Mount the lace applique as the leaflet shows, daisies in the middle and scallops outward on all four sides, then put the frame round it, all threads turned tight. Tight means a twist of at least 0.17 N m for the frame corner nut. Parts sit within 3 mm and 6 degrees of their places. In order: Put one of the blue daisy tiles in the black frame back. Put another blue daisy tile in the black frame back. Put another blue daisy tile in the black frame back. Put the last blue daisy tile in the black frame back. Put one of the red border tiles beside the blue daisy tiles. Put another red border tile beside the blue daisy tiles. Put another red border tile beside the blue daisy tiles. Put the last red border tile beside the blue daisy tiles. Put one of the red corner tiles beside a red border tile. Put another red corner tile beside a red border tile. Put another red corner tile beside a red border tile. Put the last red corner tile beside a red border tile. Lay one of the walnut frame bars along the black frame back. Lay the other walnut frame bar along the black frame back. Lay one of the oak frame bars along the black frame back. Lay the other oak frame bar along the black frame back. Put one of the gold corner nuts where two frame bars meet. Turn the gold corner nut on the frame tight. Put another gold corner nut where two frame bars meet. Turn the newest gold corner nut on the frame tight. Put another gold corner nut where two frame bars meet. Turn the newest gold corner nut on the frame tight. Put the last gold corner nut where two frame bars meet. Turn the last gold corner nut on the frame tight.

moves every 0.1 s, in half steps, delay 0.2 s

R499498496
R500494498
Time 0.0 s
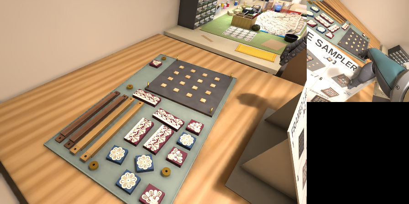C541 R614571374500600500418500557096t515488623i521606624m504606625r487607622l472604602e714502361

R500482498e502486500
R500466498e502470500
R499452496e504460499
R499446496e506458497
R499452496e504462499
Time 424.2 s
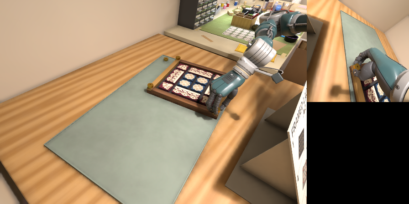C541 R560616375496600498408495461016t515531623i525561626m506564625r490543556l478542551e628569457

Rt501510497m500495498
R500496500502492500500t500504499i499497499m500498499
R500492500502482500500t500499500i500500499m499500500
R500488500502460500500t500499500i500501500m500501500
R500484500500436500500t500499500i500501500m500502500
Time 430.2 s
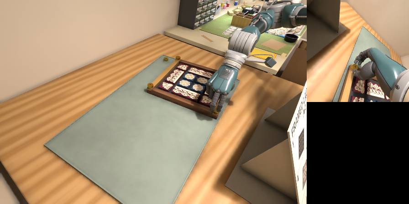C541 R560612375498600497453496412023t515530624i524566625m506569625r490542556l478541551e624558459

R498498498500400500500t500498500r500499504l501498505
R497498496500392500500l501500503
R497500496500386500500r500500502l500500503e409500437
R499500496500384500500r500500502l500500502e408484431
R500498498500384500500r500500502e414476429
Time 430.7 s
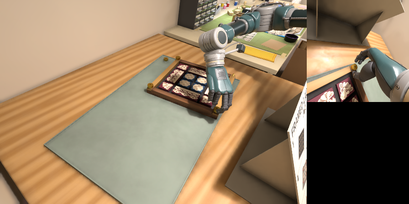C541 R559612376502600496541496409031t515524624i524570625m506571625r490540562l478540557e605561447

R500500498502384502500r500500502e422474426
R500500498502392502500r500500502e430454431
R500498498502432500500e456456455
hold
hold
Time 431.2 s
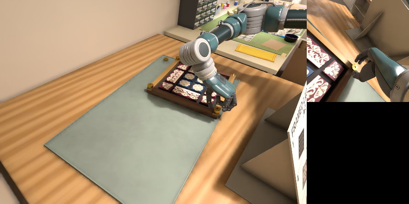C541 R559612375504600498598496480031t515524624i524570625m506571625r490540565l478540559e589554432

R502502500502500502500
hold
hold
R502512498t500502500i499498500m500498500
R502524498t500505500i499495500m500495500
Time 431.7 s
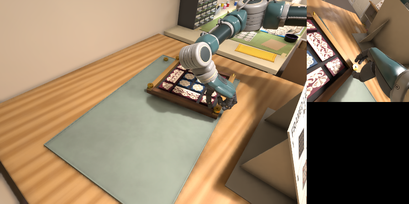C541 R559613376504600500599496490031t515524624i524570625m506571625r490540566l478540559e587551430

R502520498
Rt500504500i500495500m500495500
Rt500504500i500496500m500495500
Ri501500500m500501500
R500500498500506500500t500499500i500499500m500499500
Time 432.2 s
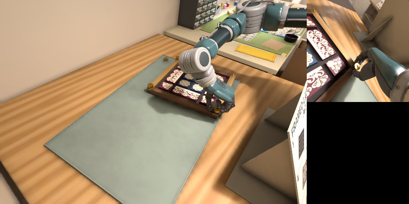C541 R559616376504600500599496490021t515529624i524565625m506566625r490540566l478540559e587553430

R500500500500514500500t500504499i499496499m500496499
R500500500500530500500t501510497i499493498m500493498r500500497l501500498e512502517
R500500500500548500500t501513496i499492498m500492497
R500500500500574500500r500500497l501500497e539504547
R502498498500596500500m499491497r500500497
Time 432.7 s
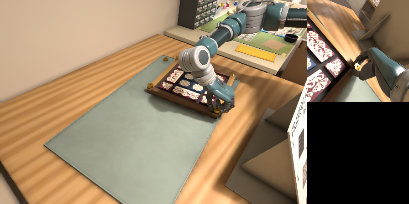C541 R559616376504600499597496475017t515532624i524563625m507565626r490540564l479540558e590554433

R502498498500606502500l500500498
R500498498500608502500r500500497l500500498e580502570
R500498498498610500500l500501498
R500498498498608500500m500492497r500501497l500501498e585488559
R500498498500600502500
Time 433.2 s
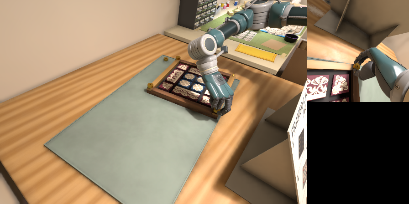C541 R560616376502600497541497409016t516532624i524563625m506565626r490540560l479540554e608555451

R498498498500590502500r500501498l500501498
R498498498500584502500
R500500498500578502500
R501500496500574502500m499493497r500501499e538530511
R501500496500574502500e540574501
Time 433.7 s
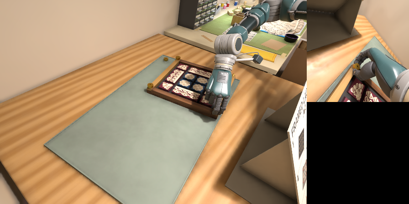C541 R560616375499600497458497409016t516532624i524562625m507564625r490541557l478541552e622550459

R501500496500582502500e535598487
R502500498500584502500i499495498r499502499e517588478
R500498498500556502500t501510497i499496498m500494497
Rt501511496i499495498m500493497
Rt501509498i499496499m500494498
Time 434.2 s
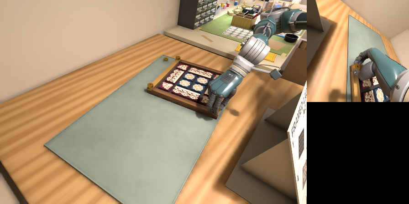C541 R560616375496600498410495458016t515532624i524562625m506564625r490543556l478542551e628569457

Rt501508498i499497499m500495498
Rt500507498m500496498
R500494500500490500500t500502499i500499499m500499499
R500490500500478500500t500499500i501500500m500501500
R500486500500454500500t500499500i500501500
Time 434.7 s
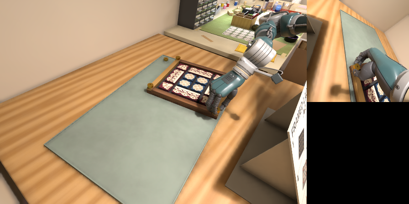C541 R560616375496600498408495460017t515531624i524562625m507564625r490543556l478542551e628569457

R500484498500432500500t499499500i500501500m500502500e494436519
R498484498500424500500t499498500i499502500m500502500e480416517
R498488500500426500500t500496500i500504500m500504500r500499501l500499501e473432506
R498492500498426500500t500495500i500505500m500504500r500499502l500498504e473468495
R498496498498424500500r500498506l500499503e468494488
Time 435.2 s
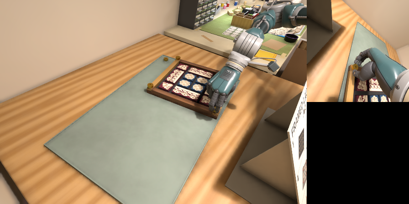C541 R560613375497600498440497420023t515528624i524565625m507567625r490543556l478542551e624554460

R498498498498416500500r500499504l501498503
R499500496500406500500r500499506l501499504
R499500496500396500500r500499505l501500504
R499500496500390500500r500499503e413506441
R499498496500386500500r500500502l500500502
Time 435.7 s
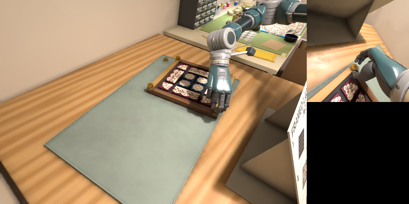C541 R559613376500600496514496401031t515524624i524570625m507570625r490540563l478539557e611556452

R500500498500384500500i500501500
R500500498502384500500e421488424
R499500496502386502500e427470425
R499500496502414502500e448464444
R500500500502460500500
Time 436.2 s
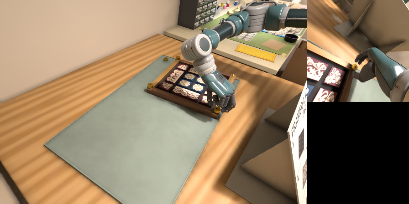C541 R559613376504600497588495453031t515524624i524570625m507570625r490540566l478539560e593555437

R500500502502490500500
hold
Rt500499500i500501500
R502508498t500503500i500496500m500495500
R502520500
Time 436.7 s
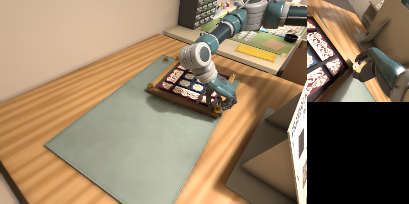C541 R559613376504600499599495491031t515524624i524571625m507570625r490540566l478539560e587551430

R502522500m500495500
R502512498t500503500i500496500m500498500
Rt500502501m499500500
Rt500503501i500496501m500501500
R500500498502504502500t500504500i500496500
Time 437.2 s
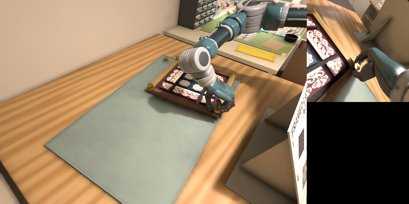C541 R559616376504600499599496490023t515528624i524565625m507566625r490540566l478539560e587553430

R500498498502510500500t500505500i499500500
R502498500500522500500t500505500
R502500500498538500500t500503499i499495499m500497499e517500524
R502500500500564500500t501508497i499491498m499495498r500500497l501500498
R502498498500588500500t501509497m499494498
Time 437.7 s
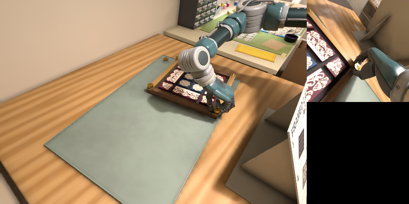C541 R559616376504600499598496479020t515531625i524565626m507567626r490540566l478539560e589553433

R502498498500602502500r500500497l501501497e568506570
R502498498500608502500t501509497i499493498m500494498r500500497
R500498498500608500500t501511497i499492498m500493498r500500497l501501498
R500498498498608500500r500500497l500500498e583494560
R500498498498602502500i498492497r500500497l500500498
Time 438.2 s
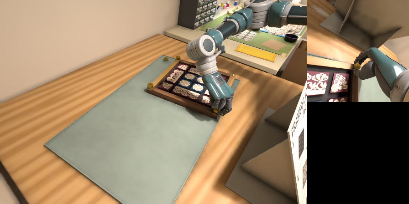C541 R560616376502600498556497417016t515533624i524562626m506566625r490540562l479540557e602554446

R498498498501590504500t501511496l500500498e560472538
R498498498502582502500r500501497l500501498e542460529
R498498498500576502500
R500498498500570502500l500501498e532502514
R500498498500566502500e535544507
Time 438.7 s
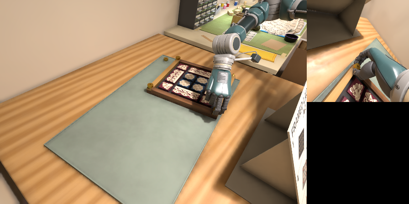C541 R560616375499600497464497407016t516533624i524562625m506565625r490541558l478541553e620547459

R500500498502574502500r500501499e536582499
R501500496502584502500t500510497i499493498m500495498e530606486
R500498498500576502500t500507498i499495499m500496499r500502499e515588478
R498498500500544502500t500509498i499494499m500495498
Rt500508498m500495498
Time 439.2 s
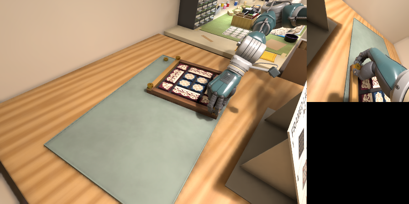C541 R560616375496600498413496450016t515533624i524562625m506566625r490542556l478541551e628567457

Rt500509497i498494498
Rt501511497i498494498
R500498500502496500500t500507498i499496499m500497499
R500494500500488500500t500501500i500499500m500499500
R498490500500470500500t500499500i500501500m500501500
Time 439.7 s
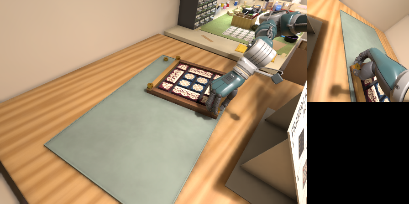C541 R560616375496600498408495461016t515532624i524562626m507565625r490543556l478541551e627568457

R498484502502444500500t500498500i500501500m500501500
R498482500500426500500t499498500i500501500m500502500e494440517
R498484500498422500500t499498500i500501500m500503500
R496488499498422500500t500494500i500507499m500506500r500498502l500499501
R496494499498422500500i499506499m500503500r500499504l501497503
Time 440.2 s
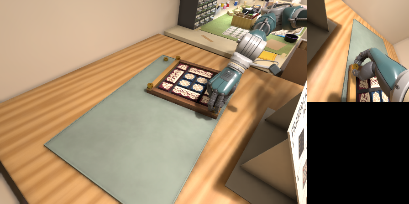C541 R560614375497600498428496431021t515530624i525565626m507567625r490543556l478541551e627560459

R498498498500418500500t500496500m500501500r500497505l501498505
R500498498500408500500m500499500r500499506
R497498496498396500500t500499500
R497500496498390500500r500501503l500500502e414506445
R499500496500386500500r500500502
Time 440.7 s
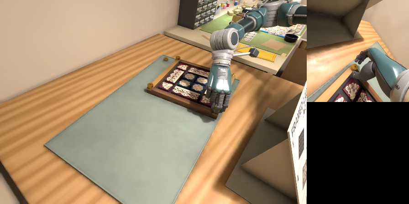C541 R559612376500600496505496400032t515524624i524571625m507571625r490540563l479539556e613559453

R499500496502384502500r500500502l500500502e410488429
R499500496502384500500e415480424
R500500498502386500500l500500502e423478423
R500500498502400500500e437462434
R500500500502442502500
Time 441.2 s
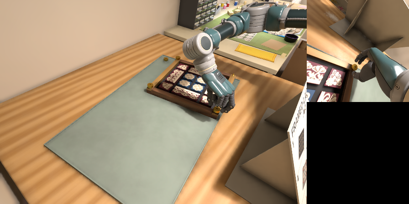C541 R559613376504600497589495455032t515524624i524571625m507571625r490541566l478539559e591556435

R500498500502480502500
hold
hold
hold
R501514496t500501500i500499500m500499500
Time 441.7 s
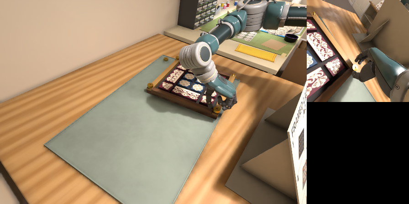C541 R559612376504600499599496490032t515524624i524571625m507571625r490541566l478539560e587552430

R501526496t500504500i500495500m500495500
R502522498m500495500
Rt500504500i500495500m500495500
Rt500504500i500495500m500495500
Ri500495500m500499500
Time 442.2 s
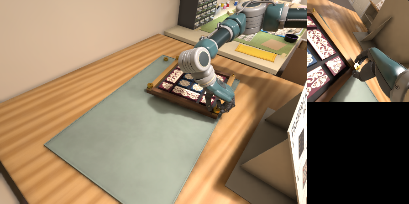C541 R559616376504600499599496490024t515527624i524566625m507566625r490541566l478539560e587554430

R500498498500506500500t500503500i500499500e500494502
R500500498500514500500i499498499m500497498
R500500498500530500500t500507498i499496499m499493498r500500498l501501498
R500498500500548500500t501508497i499494498r500500497
R502498500500574500500t501509497i499494498m499493498l501500497e539506547
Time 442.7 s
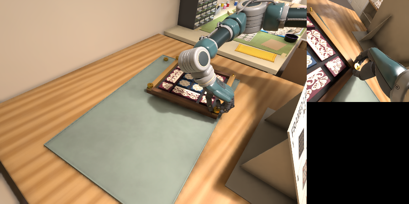C541 R559616376504600499599496485020t515530624i524564626m507565626r490541566l478539560e587553430

R502498500500596502500t501509497i499493498m500492497r500500497l501500497
R500498500500606502500t502511497m500492497
R500498498500608500500t502512497i499492498m500491497r499500497l500500498e578500568
R500498498500608500500r499500497l500500498
R502498500500608502500t501512497l500500498
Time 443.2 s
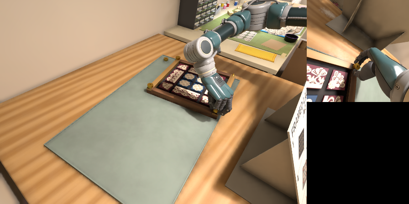C541 R559616376502600497558496419017t515531624i524563625m506564626r491541561l479540555e604555447

R502498500498600502500r500501497l500501498
R500498500500590502500e557478535
R500498498500582502500
R502498498500576502500r500501499l500501498e537494517
R502500498500574502500e538530511
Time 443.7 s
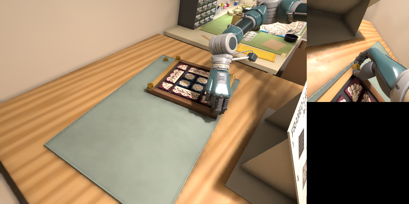C541 R560616375499600497479497402017t516531624i525563625m506564626r490541557l478541553e618552457

R503500496500576500500e538568501
R503500496500582500500t500508498i498495499m500494498r500501499e535596487
R501500496500582502500t501509497
R502498498500554502500t501511497i499495498m500493497e506552483
Rt501512497i499494498m499492497
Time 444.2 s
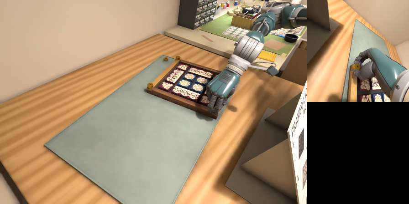C541 R560616375497600498416496446017t515531624i524562626m507564626r490542556l478542551e628568457

R500500498500504500500t501511497
Rt501509497i499495498m499493497
Rt501511497m500493497
R502498500502498500500t501509498i499496499m500494498
R502494500502490500500t500503500i500499500m500498500
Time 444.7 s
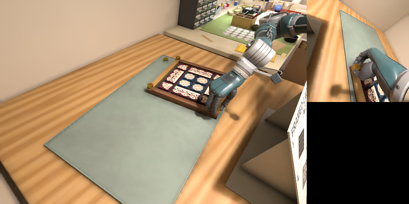C541 R560616375496600498408495461017t515531624i524562625m506563626r490543556l478542551e628570456

R502490500500478500500t500499500i500501500m500501500
R502488498500456500500t500499500
R502484498500434500500t500498500i500501500m500502500e493432521
R500482500500424500500t500498500i500501500m500502500e480412519
R498486500498424500500t500494500i500505500m500506499r500499502l500499501e475430507
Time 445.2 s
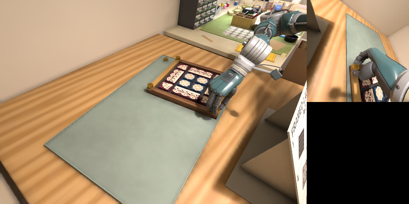C541 R560615375497600498420496440021t515529624i524564625m506565626r490543556l478542551e628562459

R498494498498426500500t500495500i500506500m500505499r500497503
R498498498498426500500r500498506l500499504
R498498498500416500500
R499500496500406500500r500500503l501499506
R499500496500396500500m500499500r500500502
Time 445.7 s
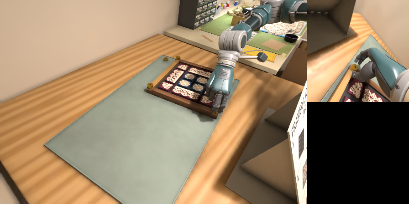C541 R560613376499600496477496403032t515524624i524570626m506571625r490540561l478540553e619555457

R499500496500390500500r500500502l501499504e413508441
R499500496500386500500r500500502
R499498496502384500500r500500502e414490427
R502500498502384500500r500500502
R502500498502384500500e427472425
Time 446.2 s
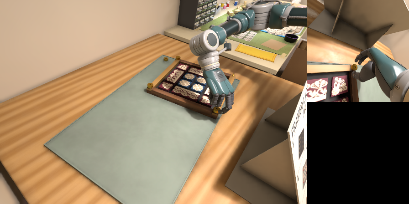C541 R559613376502600496569496428032t515523624i524571626m506570625r490540564l479539559e597556441

R502500498502414500500e446462443
R500498498504460501500
R500500500502490502500
hold
Rt500501500i499499500m500499500
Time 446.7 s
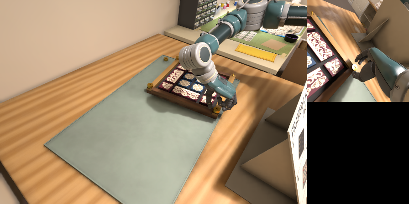C541 R559613375504600499599496490032t515523624i524571626m506570625r490540566l479539560e587551430

R502508498t500505500i499494500m500495500
R502522498t500505500m500495500
R500522500t500505500i500494500m500495500
R500512500t500504500i500494500m500495500
Rt500504500i500499500m500499500
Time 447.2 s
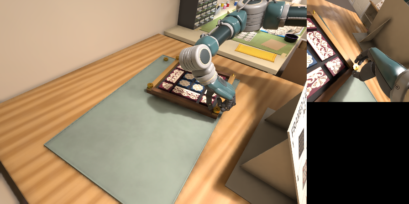C541 R559616376504600500599496490023t515528624i523565626m506566625r490540566l479539560e587553430

R500500498t500504500m500500499
R500500498500504500500t500504499i500496499m500496499
R500500498500510500500t501508497i499492498m500493498r500500498l500500498
R502500500500524500500t501513496i499489497m500490497r500500497
R500500500500538500500i498491497r500500497l501500497
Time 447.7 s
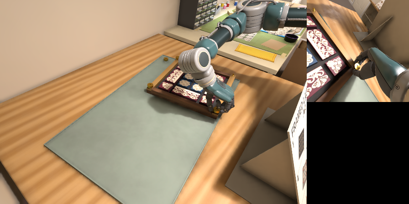C541 R559616376504600499599496488018t515531625i524564626m506565626r490540566l479539560e587553430

R500500500500562500500r500500497e532500540
R500498500500588500500t502512496r500500497l501501497
R500498500500604500500r500500497
R502498500500610500500r500500497l500500498e578502572
R500498500500610502500r500500497l500500498
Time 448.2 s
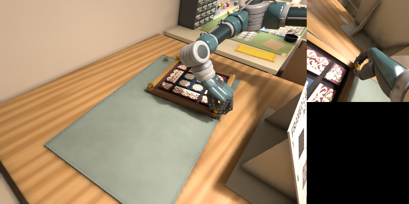C541 R559616376503600498578496438016t515532624i524563626m506564626r491540561l479539555e598555442

R500498498500610502500
R500498498500602502500
R500498500500592502500r499501499l500501499e560472538
R500498500500584502500
R500498500500576502500
